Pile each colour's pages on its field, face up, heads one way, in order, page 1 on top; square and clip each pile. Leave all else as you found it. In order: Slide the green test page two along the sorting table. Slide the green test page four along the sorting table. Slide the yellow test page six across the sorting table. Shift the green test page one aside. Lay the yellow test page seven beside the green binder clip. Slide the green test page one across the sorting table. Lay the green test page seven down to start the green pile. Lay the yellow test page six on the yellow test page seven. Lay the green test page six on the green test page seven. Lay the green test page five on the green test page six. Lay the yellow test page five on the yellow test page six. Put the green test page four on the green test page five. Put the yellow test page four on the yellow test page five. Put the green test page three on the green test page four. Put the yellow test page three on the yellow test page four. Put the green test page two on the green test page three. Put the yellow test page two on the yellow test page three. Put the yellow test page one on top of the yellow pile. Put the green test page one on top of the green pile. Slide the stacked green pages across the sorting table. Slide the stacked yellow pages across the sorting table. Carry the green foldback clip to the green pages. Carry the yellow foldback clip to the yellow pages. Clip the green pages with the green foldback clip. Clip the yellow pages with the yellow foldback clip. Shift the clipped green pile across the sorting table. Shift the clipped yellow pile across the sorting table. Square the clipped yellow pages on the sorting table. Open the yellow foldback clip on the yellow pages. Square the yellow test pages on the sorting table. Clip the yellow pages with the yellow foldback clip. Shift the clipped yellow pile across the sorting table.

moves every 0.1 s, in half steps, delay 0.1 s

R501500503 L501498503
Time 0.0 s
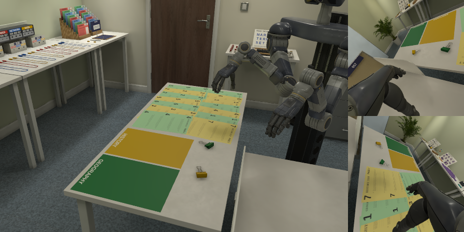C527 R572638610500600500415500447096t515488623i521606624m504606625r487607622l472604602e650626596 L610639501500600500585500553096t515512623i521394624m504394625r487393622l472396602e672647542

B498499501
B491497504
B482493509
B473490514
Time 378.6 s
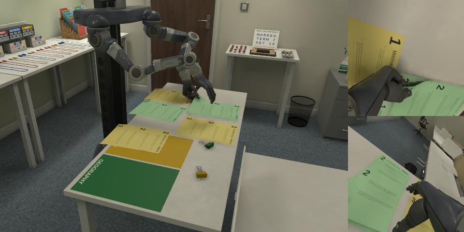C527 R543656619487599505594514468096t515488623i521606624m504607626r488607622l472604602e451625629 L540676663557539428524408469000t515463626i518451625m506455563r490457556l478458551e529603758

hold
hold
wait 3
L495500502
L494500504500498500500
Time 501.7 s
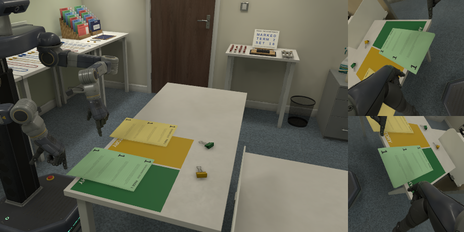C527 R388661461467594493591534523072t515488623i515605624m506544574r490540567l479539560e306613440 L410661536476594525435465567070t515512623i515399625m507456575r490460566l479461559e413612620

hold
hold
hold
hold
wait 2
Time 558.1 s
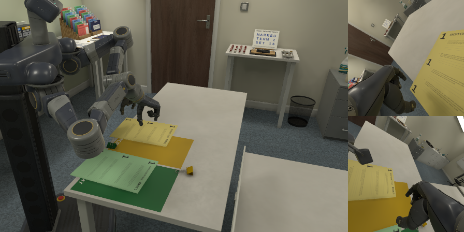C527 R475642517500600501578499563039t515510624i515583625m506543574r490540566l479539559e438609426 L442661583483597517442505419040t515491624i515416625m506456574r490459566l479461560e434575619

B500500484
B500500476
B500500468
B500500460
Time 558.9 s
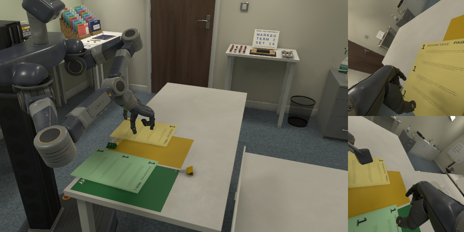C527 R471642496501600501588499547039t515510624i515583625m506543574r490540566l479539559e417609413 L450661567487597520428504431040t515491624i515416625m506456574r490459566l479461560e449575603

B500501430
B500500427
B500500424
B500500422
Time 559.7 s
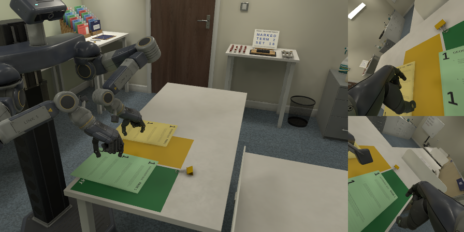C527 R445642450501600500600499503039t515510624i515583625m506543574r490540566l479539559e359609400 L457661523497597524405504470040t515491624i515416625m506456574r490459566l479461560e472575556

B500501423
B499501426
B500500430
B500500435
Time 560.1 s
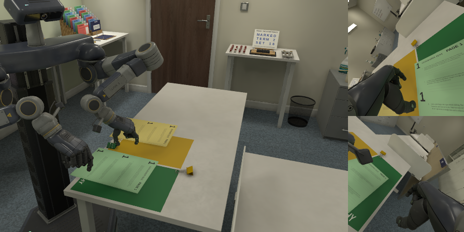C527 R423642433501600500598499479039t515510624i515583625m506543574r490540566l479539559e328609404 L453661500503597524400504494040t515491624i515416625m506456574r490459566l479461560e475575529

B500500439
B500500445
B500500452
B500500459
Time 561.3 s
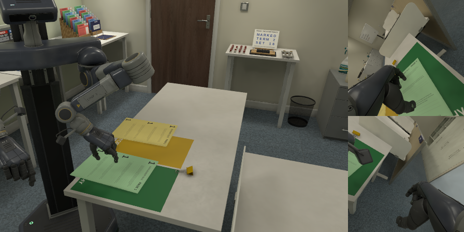C527 R389642418501600500586499449039t515510624i515583625m506543574r490540566l479539559e290609421 L439661473510597522403505526040t515491624i515416625m506456574r490459566l479461560e469575493

hold
Le512522503
Le522544505
Le524554506
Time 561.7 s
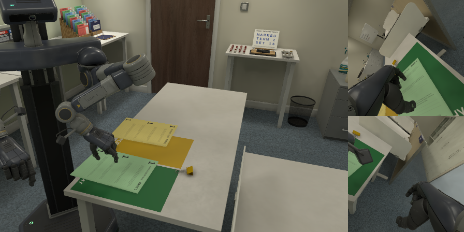C527 R389642418501600500586499449039t515510624i515583625m506543574r490540566l479539559e290609421 L439661473510597522403504526040t515491624i515416625m506456574r490459566l479461560e470577493

Le524560506
R499496502501502498500t500505500i500494500 L507500503500504500500t500498500i500503500e528558517
R493490497509508491500t500512500i500487500 L534500506498516504500t500499500i500501500e542528554
R487484494519514482500t500512500 L561498510496528505500
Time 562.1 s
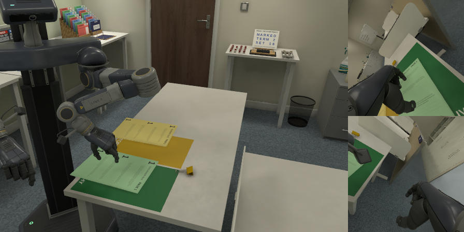C527 R389641418502600501585499448035t515512624i515580625m506543574r490540566l479539559e290609421 L440661473510597522404504528039t515490624i515417625m506456574r490459566l479461560e476589495

R485480494520518478500t500510500i500496500 L573496513496534505500
R485480494520518478500t500502500i500496500 L575498513498534505500
R485480494520518480500t500502500 L576498512497534507500e536494647
R486482492520518480500t501503499i501495499 L574498511497536507500e524522657
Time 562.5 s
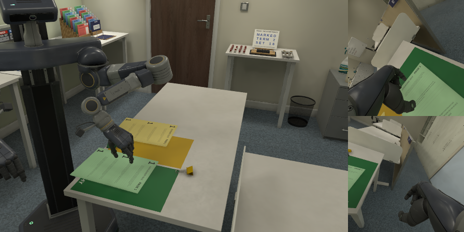C527 R387637416519597515577495437020t515522624i515572625m506543574r490540566l479539559e283616426 L457661475511598517414500551039t515490624i515417625m506456574r490459566l479461560e486585519

R486482492520518478500t502519495i503482495m500500498r500500498l500501498 L573498513496536505500e507524656
R485482494522518479500t501506499i501494499m500501500r499500500l500501500 L576498512496534505500
R484482493521518481500t501517496i501484496m500500498r500500498l500501498 L576498512498534505500
R484484493520518480500t499490503i498510503m500500502r500500501l500500501 L574496511495534507500
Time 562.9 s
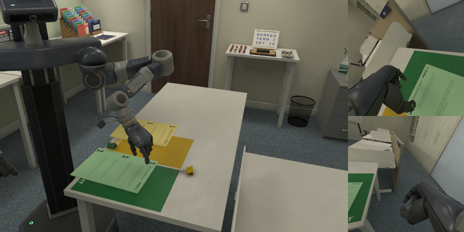C527 R384633415537589527567495426003t516534622i517560623m506544573r490540565l478540559e278624432 L473661477510599512431498572039t515490624i515417625m506456574r490459566l479461560e488588553

R485484494520518478500r500500501e483526529 L574498511495534507500e465482585
R485482494520518478500e485524528 L574498511497534507500
R485482494520518480500 L574498511497536507500
R485486494519516482500 L574496511496536505500
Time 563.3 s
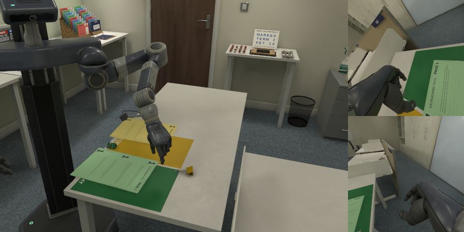C527 R382629413555577533555498416016t515525624i515568625m506544575r490540566l478539559e275630439 L490661479506599508452496588039t515490624i515417625m506456574r490459566l479461560e481583572

R492492499511510490500 L577496510496534505500
R497496501 L575498509496534505500
L575498509496536505500
L574498511496536505500
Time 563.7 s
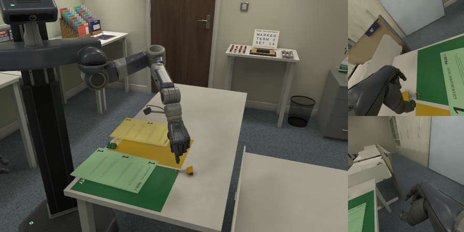C527 R381627413562571535549500413017t515524625i515569625m506544575r490540566l478539559e274634442 L507660481504600503476498597039t515490624i515417625m506456574r490459566l479461560e479588577

L572496510496536505500e519564478
L564498509498534505500e521544463
L537498505499520502500e515522472
Le503506493
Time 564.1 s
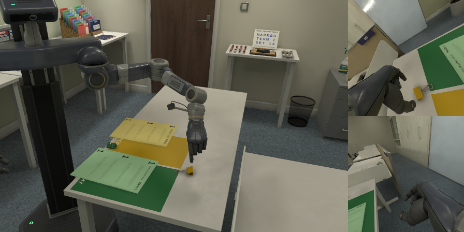C527 R381627413561571535549500413017t515524625i515569625m506544575r490540566l478539559e274633442 L522660483499600500501500600039t515490624i515417625m506456574r490459566l479461560e482602573

hold
L497498503500500500500
hold
hold
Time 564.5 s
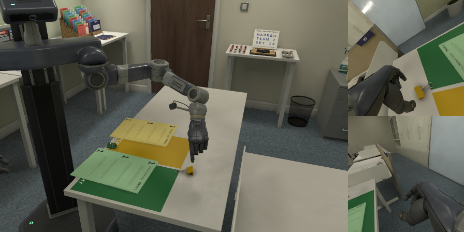C527 R381627413561571535549500413017t515524625i515569625m506544575r490540566l478539559e274633442 L522660483499600500502500600039t515490624i515417625m506456574r490459566l479461560e483603572

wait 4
R497500501
R496500500 L498498499
hold
hold
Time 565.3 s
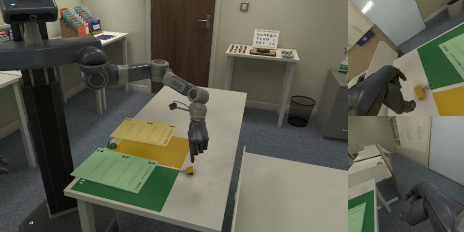C527 R381627413561571535549500413017t515524625i515569625m506544575r490540566l478539559e274633442 L522660483499600500502500600039t515490624i515417625m506456574r490459566l479461560e483603572

L497504501
L497532503498498499500
L494562504499496497500e496528505
L495566502501496498500e499528497
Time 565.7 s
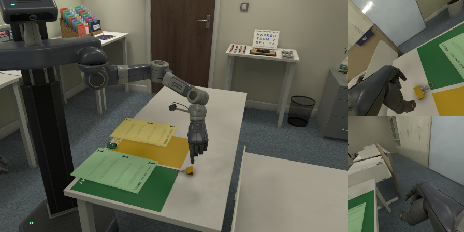C527 R381627412561571535549500413017t515524625i515569625m506544575r490540566l478539559e274633443 L522663483500600500501500600039t515490624i515417625m506456574r490459566l479461560e483605573

L497554501500498500500e501524494
L497542501e501522494
L497534501
L499518502
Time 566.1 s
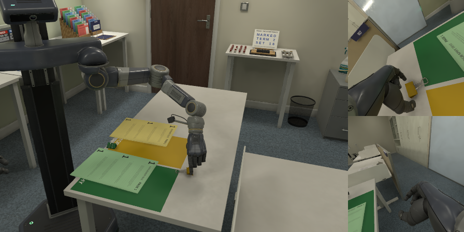C527 R381627412561571535549500413017t515524625i515569625m506544575r490540566l478539559e274634442 L521676483500600500499500600039t515490624i515417625m506456574r490459566l479461560e482610572

hold
hold
L497498501
Lt500496500i500505500
Li500506500
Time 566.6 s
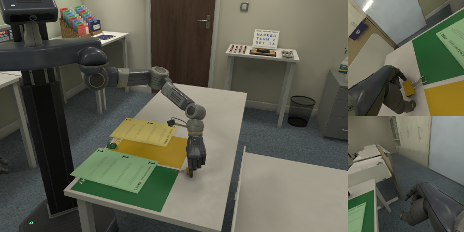C527 R381627412561571535549500413017t515524625i515569625m506544575r490540566l478539559e274634442 L521678483500600500499500600039t515490624i515417625m506456574r490459566l479461560e482612572

Lt500496500
Lt500496500i500505500
Lt500496500i500505500
Lt500496500
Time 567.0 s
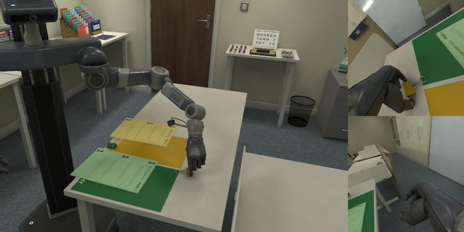C527 R381627412561571535549500413017t515524625i515569625m506544575r490540566l478539559e274634442 L521678483500600500499500600030t515485624i515424625m506456574r490459566l479461560e482612572

Lt500496500i500504500
Lt500496500i500504500
Lt500496500
Lt500496500i500504500
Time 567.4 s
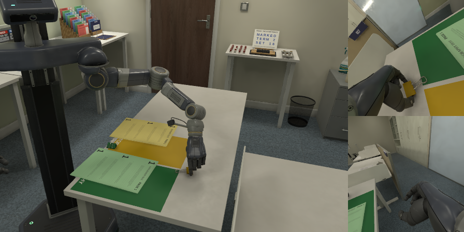C527 R381627412561571535549500413017t515524625i515569625m506544575r490540566l478539559e274634442 L521678483500600500499500600023t515481624i515428625m506456574r490459566l479461560e482612572

Lt500499500i500501500
Lt501487497i502513497m500500499r500500498l500500499
Lt502477494i503522493m500500497r500500497l500500497
Lt502475493i503525492
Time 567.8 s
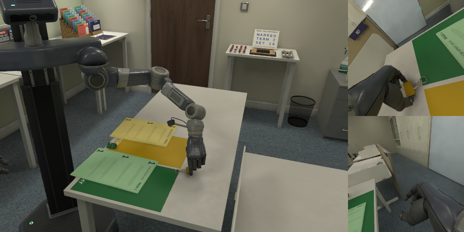C527 R381627412561571535549500413017t515524625i515569625m506544575r490540566l478539559e274634442 L521678483500600500499500600019t515478624i516431625m506456573r490459565l479460559e482612572

Lt502474493i503525492m500500497r500500497
Lt502473492i504525492m500500497r500500497l501499498
Lt502472491i504526491m500500497l501499498
Lt502470490i504527490m500500497r500500497l501499498
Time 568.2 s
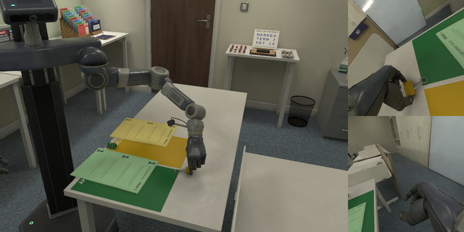C527 R381627412561571535549500413017t515524625i515569625m506544575r490540566l478539559e274634442 L521678483500600500499500600017t515477624i516432624m506456569r490459562l479460556e482612572

Lt503470490i504528490m500500497l500500498
L499492502t503469489i505529489m500500497r500500497l500500498
L499462502t504468489i506530489m500500497l500500498
R505498504 L496432500i505531488m500500497r500499497l500500498
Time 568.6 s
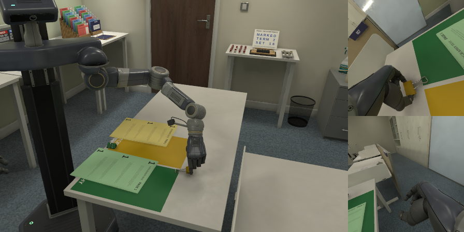C527 R381627412561571535549500413017t515524625i515569625m506544575r490540566l478539559e274634442 L521677483500600500499500600017t515476624i517432625m506456566r490459559l479460553e482612572

R538498519502500496500 L489422495499498502500t504467488i504532487m500499498l500499498e502456505
R573498537502500495500 L480428491498496504500t504466487i506533486e500458504
R588498543502502495500 L470438484496490514500t504465487m500499499r499499499l500499499e502464501
R590498544502502495500 L461450480494482524500t505464486i504534485
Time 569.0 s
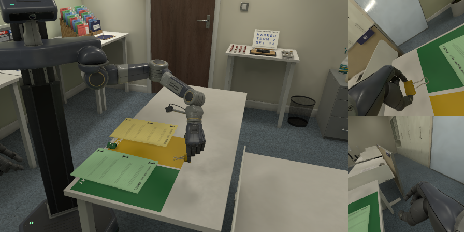C527 R392627418563569536549500413017t515524625i515569625m506544575r490540566l478539559e278632438 L518661481498600499497501600017t515476624i517433625m506455563r491458556l478459551e482603574

R590498544503500493500 L450456474492480527500t505462484i505536483r499498499
R590496544503500493500e579492450 L445456471492480527500t505461484i506537483
R588496543503502493500e584490454 L443460470492480527500t505461483r500499500
R588496543503502493500e591496462 L443460470492478527500
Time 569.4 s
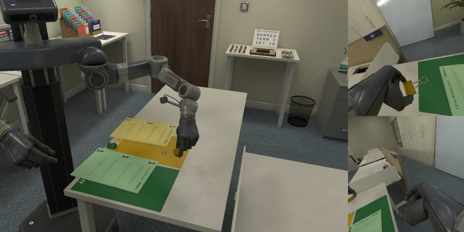C527 R413626427566565537549500413017t515524625i515569625m506544575r490540566l478539559e294631426 L507651475478597492481504598017t515476624i515433624m506455563r490457556l478458551e482599575

R588498543502502495500e594500470 L442460472492478527500
R587498545502502495500e599498478 L440462471492480527500
R587496545503502493500e600498487 L441462470492480529500
R588496543503502493500e599498494 L440462471492480529500
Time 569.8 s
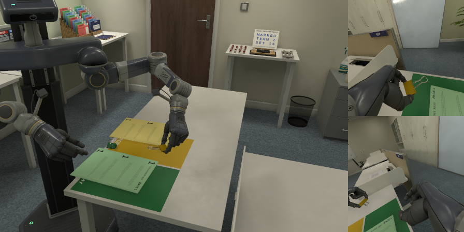C527 R433626437569561538548500412017t515524625i515569625m506544575r490540566l478539559e315630419 L493643468461590481465504593017t516475624i515432624m506455563r490457556l478458551e481595576

R589496541503500493500e598498502 L440462471492480527500
R588496543503500493500e594498509 L446464474493480525500
R586498542503502493500e591496516 L465476485495488515500t503461483i507538482
R581498540502502495500e583494519 L486492496
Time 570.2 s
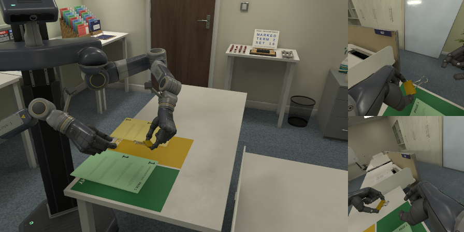C527 R454625447572557539548500412017t515524625i515569625m506544575r490540566l478539559e337629418 L481635461447580470451500587017t516475624i515432624m506455563r490457556l478458551e480590576

R550498526 Lt504459482i508540480
R514498508501500498500 Lt505459481
L497498501500500500500
hold
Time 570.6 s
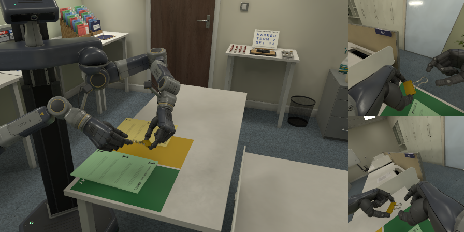C527 R463625451573555540548500412017t515524625i515569625m506544575r490540566l478539559e348628421 L481634461447579469450500587016t515475624i515432624m506455563r490457556l478458551e480590576

R496498500 L497498501
hold
hold
R507504505501502498500
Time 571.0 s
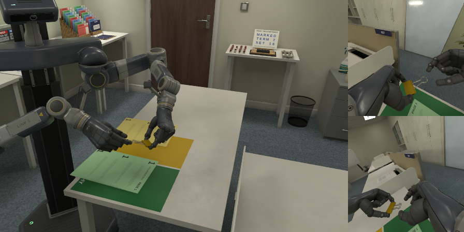C527 R463625451573555540548500412017t515524625i515569625m506544575r490540566l478539559e348628421 L481634461447579469450500587016t515475623i515432624m506455563r490457556l478458551e480590576

R515510511
R520514513501502498500
R519514513501504498500
R509508509501502498500
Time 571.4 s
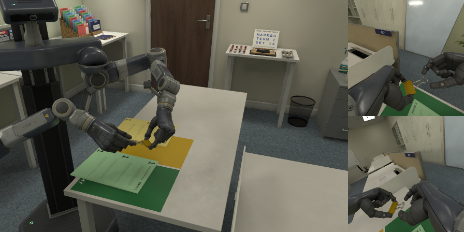C527 R467627453575554539546500411017t515524625i515569625m506544575r490540566l478539559e351630423 L481634461447579469450500587016t515475623i515432624m506455563r490457556l478458551e480590576

hold
hold
hold
hold
Rt500510500i500492500
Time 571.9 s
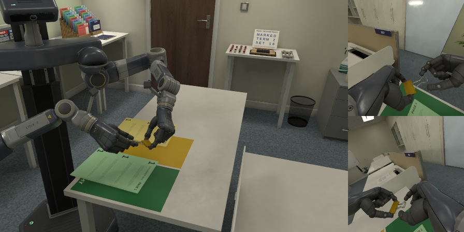C527 R468628454575553539546500411017t515524625i515569625m506544575r490540566l478539559e352631424 L481634461447579469450500587016t515475623i515432624m506455563r490457556l478458551e480590576

Rt500513500i501489500
Rt500507500i500493500
Rt500504498i500496498m500500499r500500499
Rt501509496i501491496m500500497r500500497l501500498
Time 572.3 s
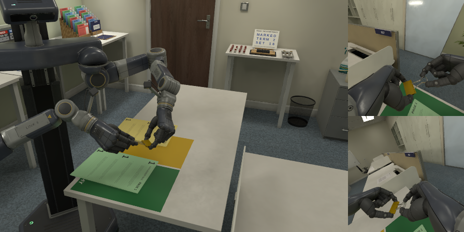C527 R468628454575553539546500411006t515532625i515563626m506543575r490540566l478539559e352631424 L481634461447579469451500587016t515475623i515432624m506455563r490457556l478458551e480590576

Rt501515494i502485494
Rm500500497r500500497l501501497
Rt500508498i501493498m500500497r500500497 Lt504460482i508541479
Rt500506498i501495499m500500497l501500498
